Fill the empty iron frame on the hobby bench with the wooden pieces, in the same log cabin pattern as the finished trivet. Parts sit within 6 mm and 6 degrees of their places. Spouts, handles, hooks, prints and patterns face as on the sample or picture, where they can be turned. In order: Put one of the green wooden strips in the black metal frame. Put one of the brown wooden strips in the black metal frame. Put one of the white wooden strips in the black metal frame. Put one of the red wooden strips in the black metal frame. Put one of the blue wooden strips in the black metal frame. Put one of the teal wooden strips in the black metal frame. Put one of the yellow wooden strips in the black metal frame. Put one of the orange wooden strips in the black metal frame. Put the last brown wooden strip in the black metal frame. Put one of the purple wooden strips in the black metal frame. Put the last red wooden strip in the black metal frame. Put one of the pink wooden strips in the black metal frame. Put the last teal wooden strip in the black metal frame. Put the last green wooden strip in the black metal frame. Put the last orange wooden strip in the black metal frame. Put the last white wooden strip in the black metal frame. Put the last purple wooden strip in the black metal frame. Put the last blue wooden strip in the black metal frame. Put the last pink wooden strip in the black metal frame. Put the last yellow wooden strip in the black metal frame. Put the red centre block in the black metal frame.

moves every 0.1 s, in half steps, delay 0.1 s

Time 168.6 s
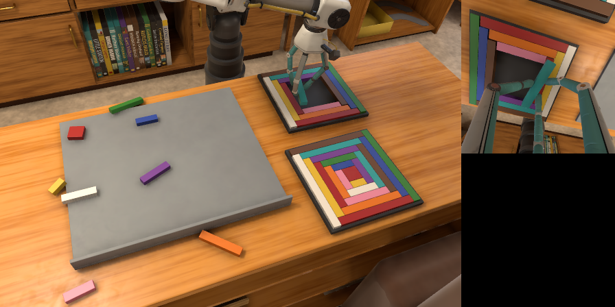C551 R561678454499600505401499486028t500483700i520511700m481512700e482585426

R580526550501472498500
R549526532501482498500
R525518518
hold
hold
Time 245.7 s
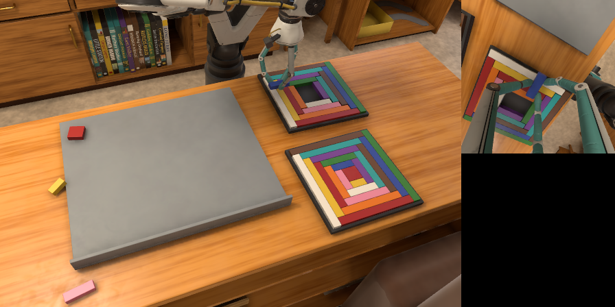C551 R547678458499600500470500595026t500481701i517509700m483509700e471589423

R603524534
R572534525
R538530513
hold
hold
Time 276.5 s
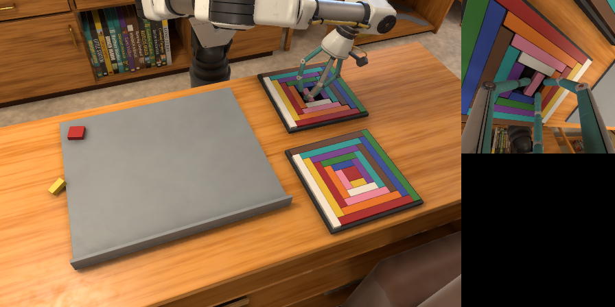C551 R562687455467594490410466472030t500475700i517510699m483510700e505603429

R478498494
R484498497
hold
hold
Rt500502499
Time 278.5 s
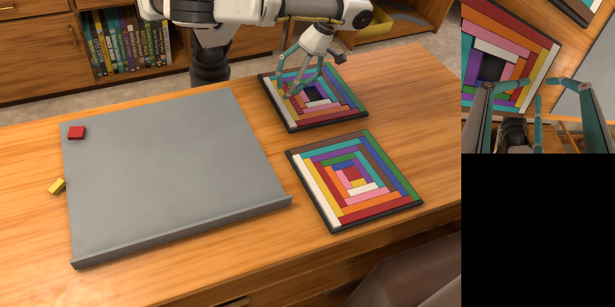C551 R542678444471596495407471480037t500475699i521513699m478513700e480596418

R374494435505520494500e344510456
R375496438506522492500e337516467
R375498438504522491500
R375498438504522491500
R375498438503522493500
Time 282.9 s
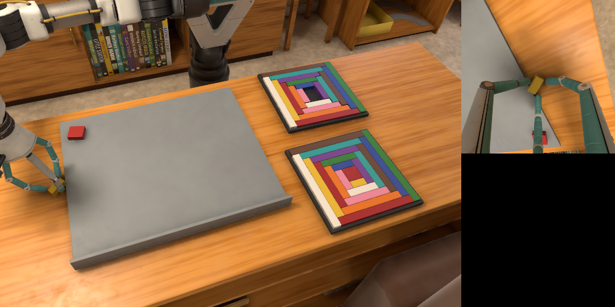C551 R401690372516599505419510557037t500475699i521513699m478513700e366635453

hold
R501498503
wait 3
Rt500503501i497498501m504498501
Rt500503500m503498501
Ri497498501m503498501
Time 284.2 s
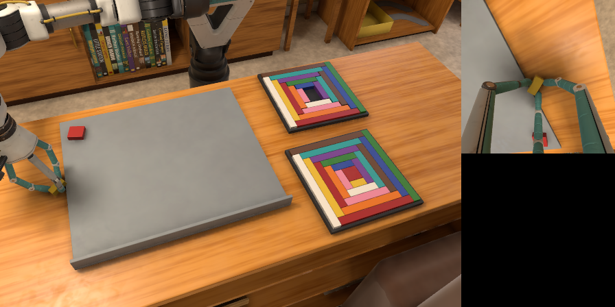C551 R402690372516599505419510557024t500477699i514508701m486509701e366636453

Ri495496499m505497499
Rt500502501m505496500
Rt500504501i496496500m504495499
Ri497496500m504494499
Rt500506498i496495499m506493497
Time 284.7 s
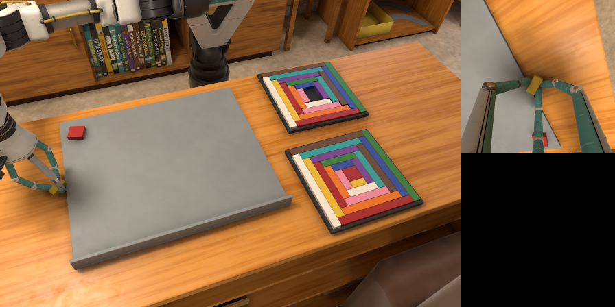C551 R401690372516599505419510557017t500476701i509506701m492506701e366636453

Rt500504498i495494498m506492497
hold
R503492503
R505470504500502500500
R514446509
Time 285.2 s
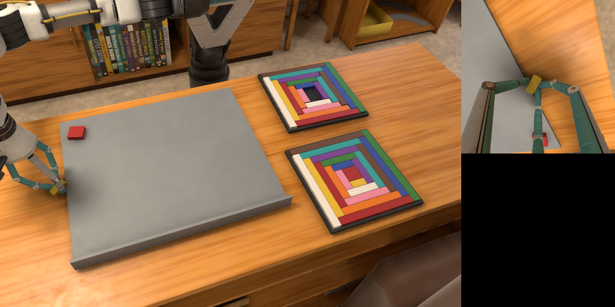C551 R402690372516599505419510557013t500474701i506503700m494503700e366635453

R544434525499506502500
R577436542499508502500
R604452557498510504500
R616468564501512503500e502490496
R621482567501512503500e503490493
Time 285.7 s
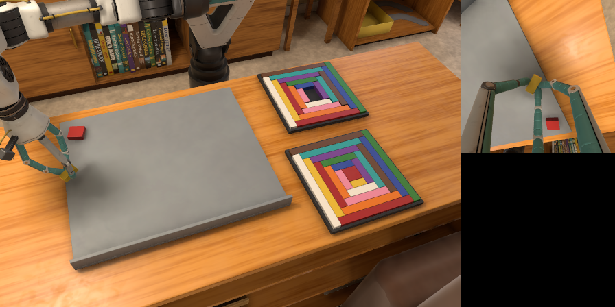C551 R414679378515599504422509561013t500474701i506503700m494503700e366634452

R623488568501512503500e506486487
R625494569501512503500e510486483
R625496569499514502500e514484475
R625496569499514502500e519478469
R623496568499514502500e527474466
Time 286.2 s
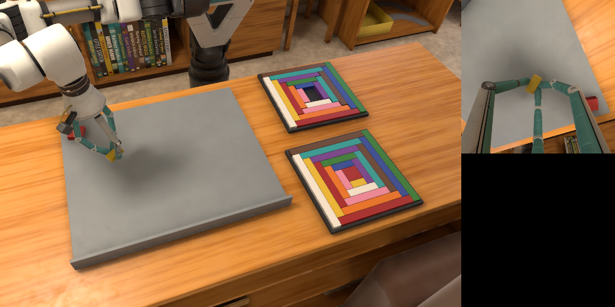C551 R440678392512599502428508568013t500474701i506503700m494503700e369630448

R623496568501514503500e535466457
R623498568501514503500e542460451
R625498569501516503500
R624498570501516503500
R624498570501516503500
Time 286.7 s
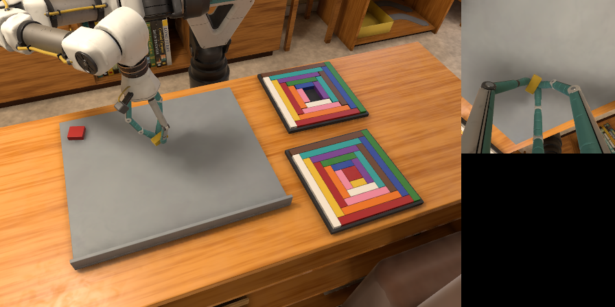C551 R465677405510600500435506576013t500474701i506503700m494503700e379620437

R625498569501514503500e582448437
R623498568501514503500e590446438
R623496568499516502500e599444442
R623498568499516502500e609446445
R625498569501516503500e617446448
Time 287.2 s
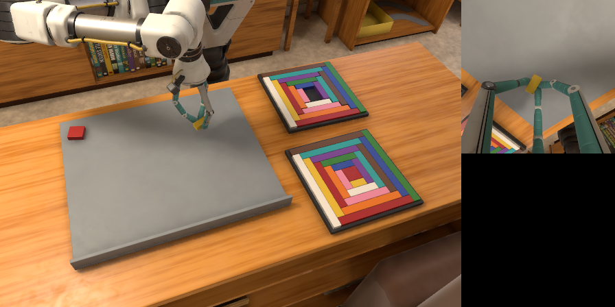C551 R491678419507600499444504582013t500474701i506503700m494503700e400608423

R625498569502514501500e626448457
R625496569501514503500e631448464
R623498568501514503500
R623498568501514503500
R623498568501514503500
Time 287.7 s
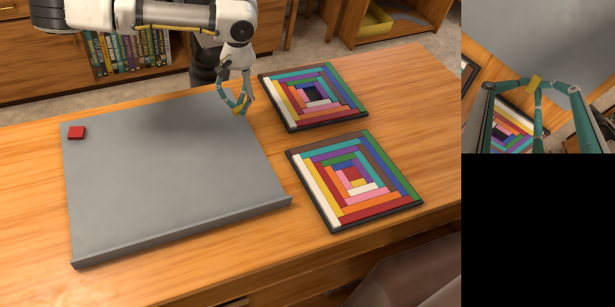C551 R516677432504600499453503588013t500474701i506503700m494503700e430596416

R623498568501514503500e642470497
R625498569500514500500e641470510
R625498569500514500500
R623500568500512500500
R623502568501512503500
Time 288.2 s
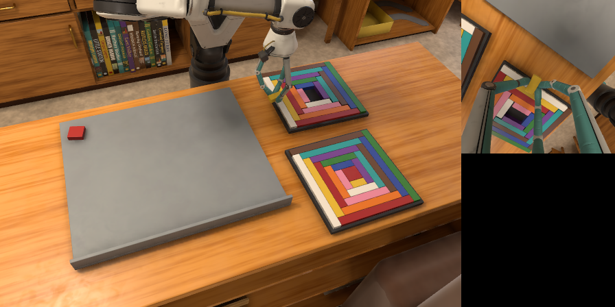C551 R545677448502600499463501593013t500474701i506503700m494503700e462589418

R622508565501512503500
R617514565501512503500
R593526552
R565534536500506500500
R533528520
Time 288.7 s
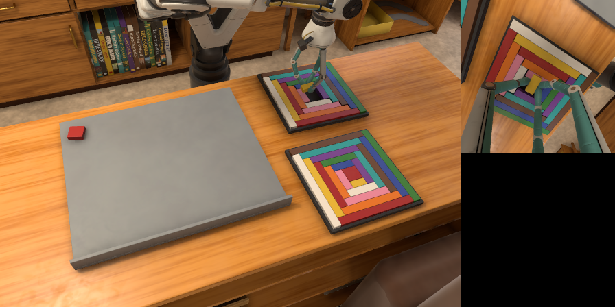C551 R566681459499600500469500595013t500474701i506503700m494503700e487591425

R516516509
hold
R501500503499500497500
hold
hold
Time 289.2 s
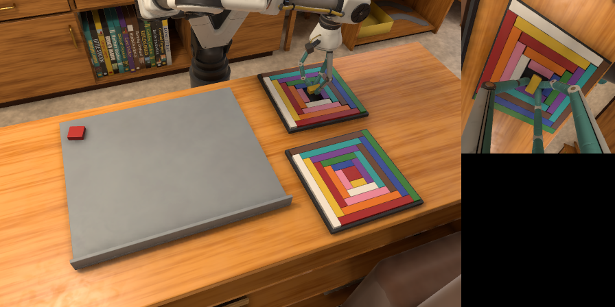C551 R568684460500600500470500595013t500474701i506503700m494503700e489592425

hold
hold
hold
R499500502
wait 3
R504504506497502512500
R507508510494502522500
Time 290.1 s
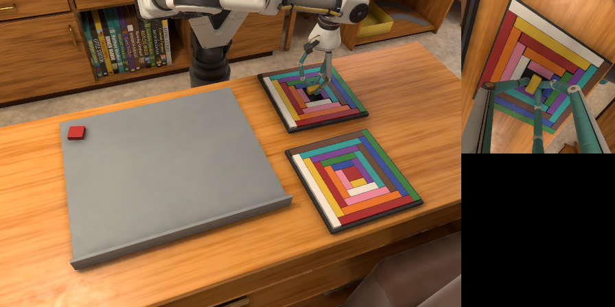C551 R568684460499600500470500595013t500474701i506503700m494503700e489592425

R508512510494502522500
R506512507
R501516503
R499520502
R499522502e505508498
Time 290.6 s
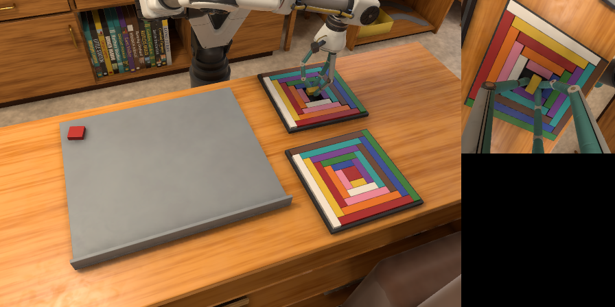C551 R568687461490599497471500596013t500474701i506503700m494503700e496593428

R501518503
R499510502
hold
R499502502
hold
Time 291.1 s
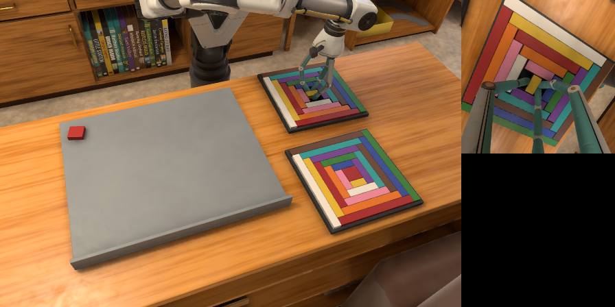C551 R568690461490599497471500596013t500474700i506503700m494503700e497593429

hold
hold
Rt500495500i504502500m496502500
hold
Rt500495500i504502500m496502500
Rt500494500i501501500m496502501
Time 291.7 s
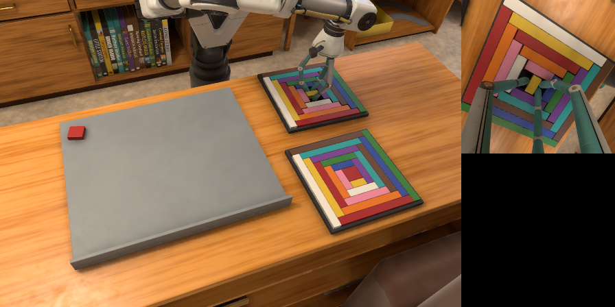C551 R568690461490599497471500596019t500471700i509505700m493504699e497593429

Rt500494500i499499500
Rt500494500i498499500m496502502
Rt500496501m498501502
Rt500500501m499500502
Rt500504500
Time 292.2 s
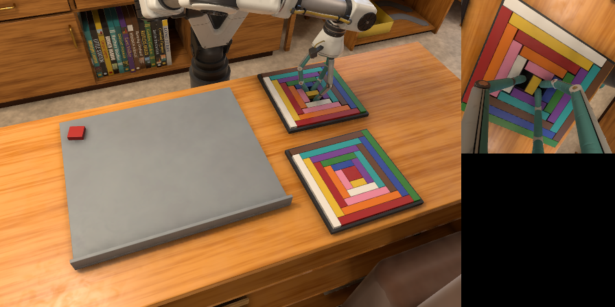C551 R568690461490599497471500596024t500463701i508504700m493504700e496593429

Rt500507500
Rt500507499m498500500
Rt500502500
Rt500498500m497501500
Rm496501500
R501498503495500497500t500495500
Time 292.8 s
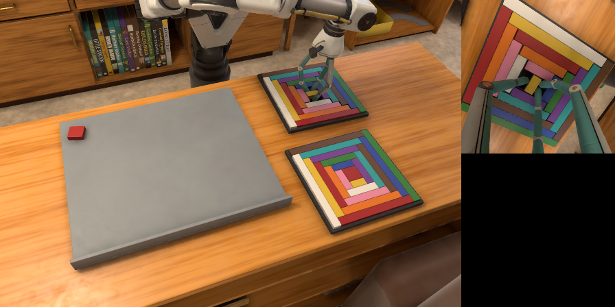C551 R568690461490599497471500596020t500469700i508504700m492504699e496593428

R500496504488500492500t500493500m496501501
R498496508485498489500
R499496506488498492500t500501500m498499501
R500496504494500495500t500504500m500499501
Rm502499501
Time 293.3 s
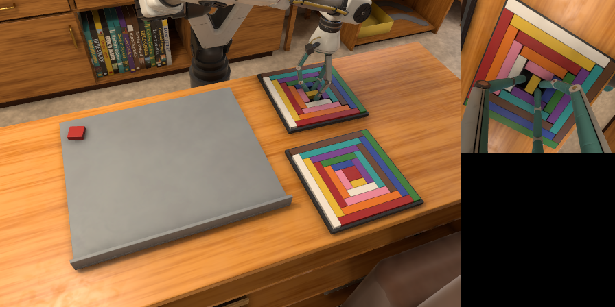C551 R568689461495599490471508595022t500466700i508504700m491504700e496589431

Rm503499500
Rt500501500m502500500
R501498503496500498500i501501500m499502500
R499496506488498492500t500501500m498502500
R497494512476498485500m497502499
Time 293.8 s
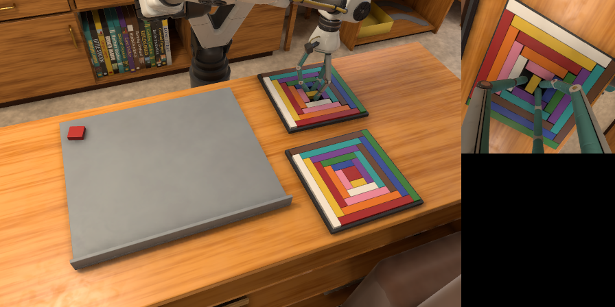C551 R568689461498599486471513595022t500468700i509505700m492505700e495588431

R494494513468496479500t500501499
R497496507468496479500
R502498492478496485500
R506500478488498492500
R509500471
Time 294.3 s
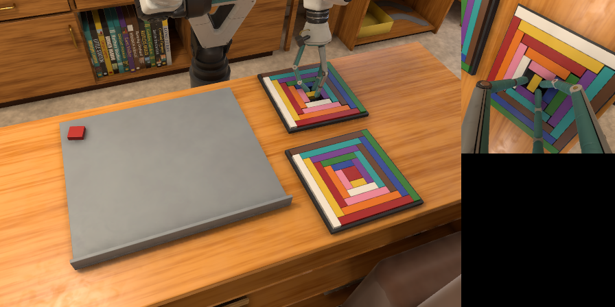C551 R569688459509595470471531590022t500469699i509505700m490506699e494579439

R509498471
R508498477
R505498485
hold
Ri500500499
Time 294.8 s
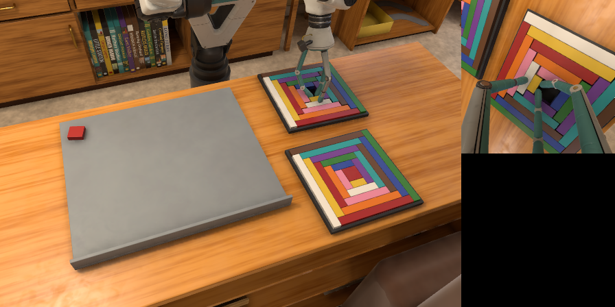C551 R570688455510595470471532590023t500469699i509506700m490506699e493581437

Ri501499499m500499501
Ri501498499m500498501
Ri502497499
Rm501496500
R501498503i501496500m501496499
R499498506i500496501m501495498
R497482507i498496501m500496498
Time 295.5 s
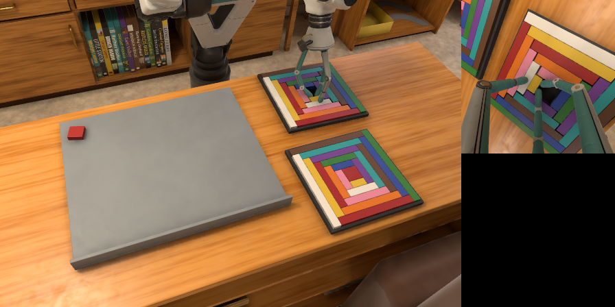C551 R570688455510595470471532590022t500469699i511504700m491504699e493580437

R491458505
R462444496502502501500
R425444485504504502500i500504499m500504501
R389458477505504503500i501504499m500504501e386476465
R377472474505504503500m500502501
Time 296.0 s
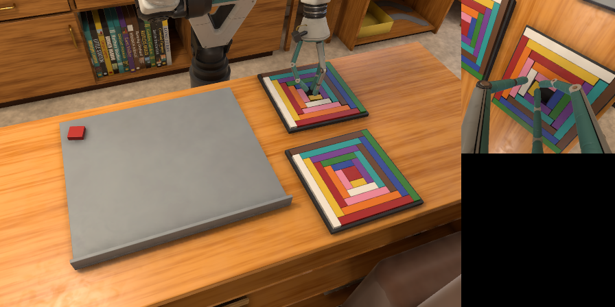C551 R560679453509595471473530591022t500469699i509506699m491506699e481576434

R411486483i501500500
R453494492
hold
hold
hold
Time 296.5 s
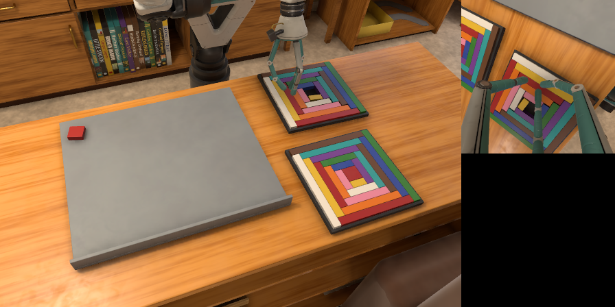C551 R548678451508596473473529592023t500469699i510506699m491505700e470575431

R525502512498500499500
R551508519498498499500
R584518532496496498500
R602526536494496499500
R596534536
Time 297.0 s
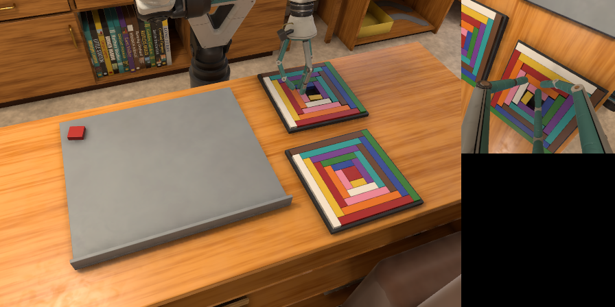C551 R562681455509595471472531591023t500469699i510506699m491505700e483576435

R574538530496498498500
R543536517
R518528508
R505520503
R501514503
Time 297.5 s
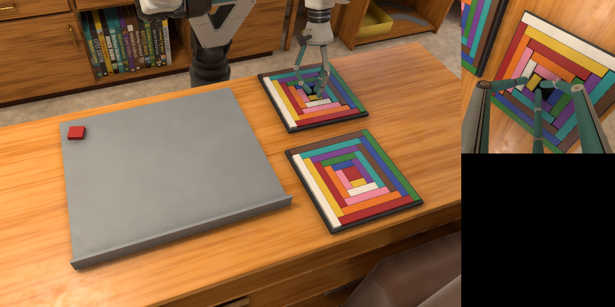C551 R569687458509595470472532590023t500469699i510506699m491505700e494580438

R501508498
R503502495
R502500490
R505498489
R506498487
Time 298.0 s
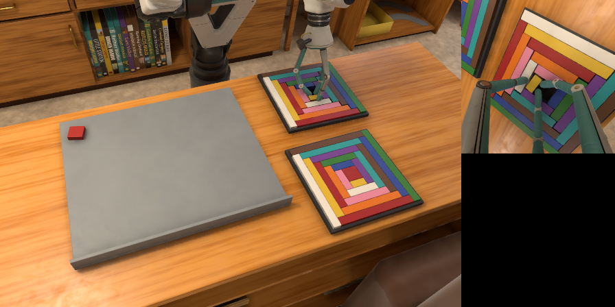C551 R570689456510595470472532590023t500469699i510506699m491505700e494581437

R505498489
R503498493
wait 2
Ri499498501m499498499
Ri499497501m499497499
Ri498496501m499495499
R501498503i499495499
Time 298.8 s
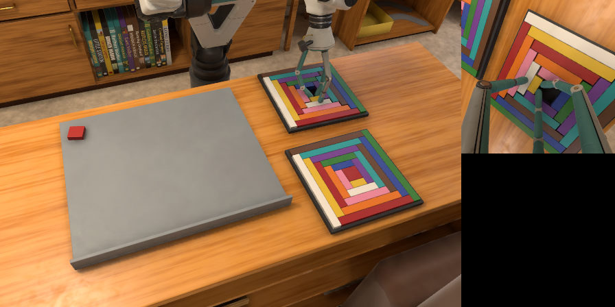C551 R570688455510595470472532591023t500469699i509506701m490506699e494581436

R499498506i499494498m500494499
R498498510
R498498514
R494484513i501503500m501503501
R490460508i502507501m502506502e480480506
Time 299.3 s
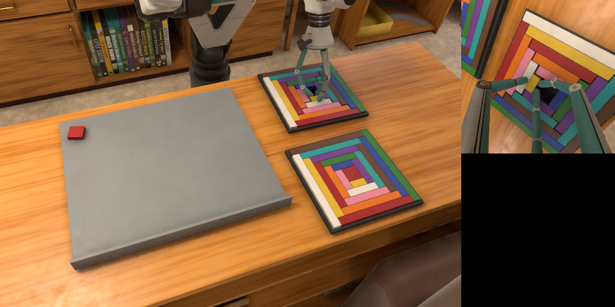C551 R569688456510595470472532590021t500469699i509502699m490502699e494580437

R466444497502502501500i501504501m501505501
R433444489m500500499
R434464485504502502500i500498500m500498499
R456482491
hold
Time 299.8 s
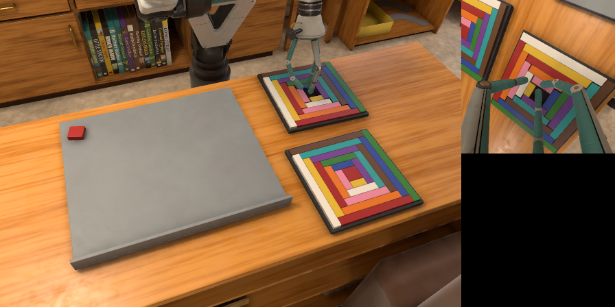C551 R559679454509595471472530591023t500469699i510506700m491505699e482576435

hold
hold
R478492496
R450488490502502501500
R414486480504504500500
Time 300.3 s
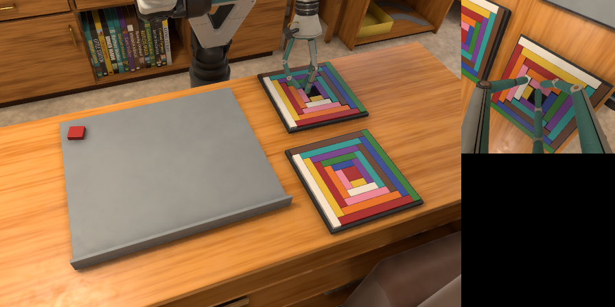C551 R556679453508595471472530591023t500469699i510505700m491505699e478575434

R390488476506504501500
R375492471505504503500
R368494470505504503500e361510471
R368496472507506503500
R368496472507506503500
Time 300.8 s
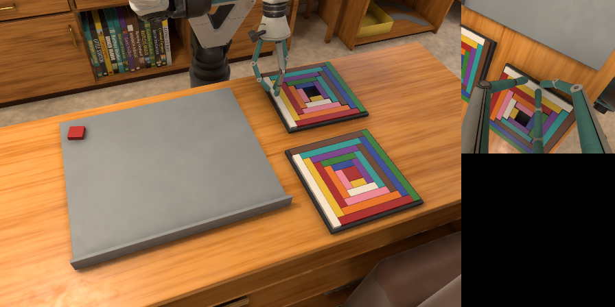C551 R528677447507597476476525594023t500469699i510505700m491505699e451576427

R368498472507506503500e346552475
R368498470506506505500e344570476
R368498470507506503500
R370498471507506503500
R368498470507506503500
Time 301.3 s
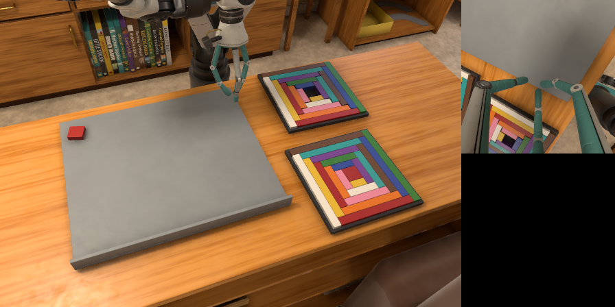C551 R500677440506598481479520596023t500469699i510505700m491505699e417589424

R369498473506506505500e337580544
R369498473509506504500e343600553
R369498473509506504500e351616561
R368498470509506504500
R368498470507506503500
